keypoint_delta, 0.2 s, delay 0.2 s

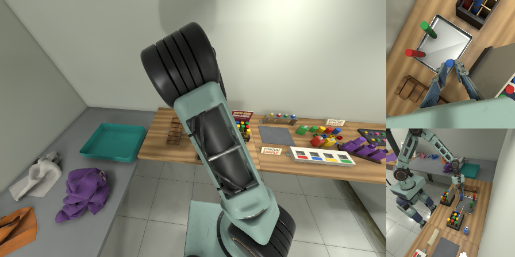R 59 589 517, 23 95 21, 66 0 -75, 24. Base. Camera 679, 0 76 65, 100 0 0

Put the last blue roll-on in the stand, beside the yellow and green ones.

R500496500506499493494499507 B500500500
